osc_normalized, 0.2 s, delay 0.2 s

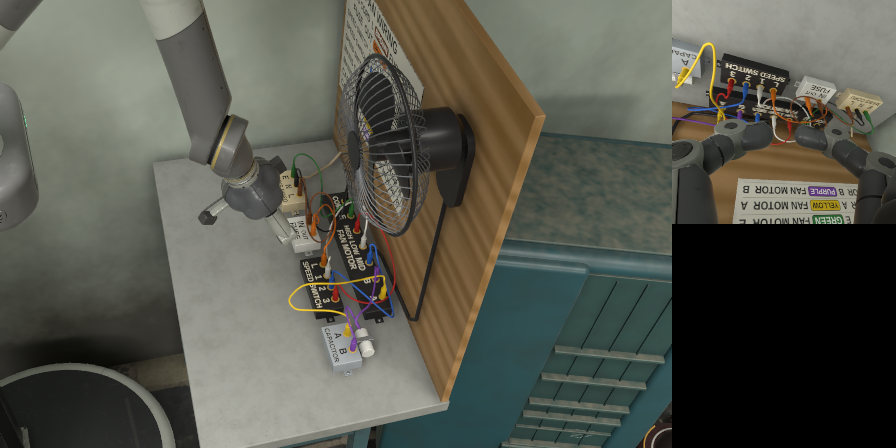R 540 -66 203, 39 14 -91, -19 98 8, 19, tips 0 -22 158, 30 125 157, 0 20 160, -30 125 157. Base. Camera 223 -960 1211, 30 62 -73, 93 -37 7

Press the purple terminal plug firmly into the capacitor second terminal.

[0.017, 0.090, -0.005, -0.022, -0.084, -0.079, 0.75, 0.000, 0.000, 0.000, 0.000, 0.000, 0.000, 0.000, 0.000, 0.000, 0.000, 0.000, 0.000, 0.000, 0.000, 0.000]
